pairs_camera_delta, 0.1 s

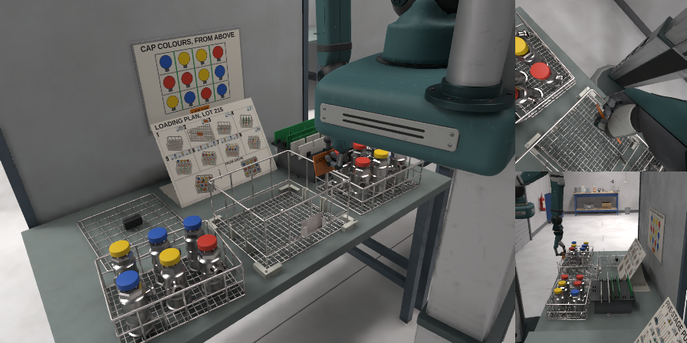R 181 -48 1044, -36 45 82, 54 82 -21, 0, tips 26 61 113, 23 64 93, 5 65 99. Base. Camera 1443, -6 -88 -46

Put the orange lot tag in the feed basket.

position x=-15 y=+25 z=-43 rotation rx=-1.1 ry=-2.0 rz=-1.4 thumb thumb_x=+2 thumb_y=+7 thumb_z=-5 index index_x=+0 index_y=-1 index_z=+1 middle middle_x=+0 middle_y=+0 middle_z=+0 | base forward=+0 left=+0 turn_left=+0.0
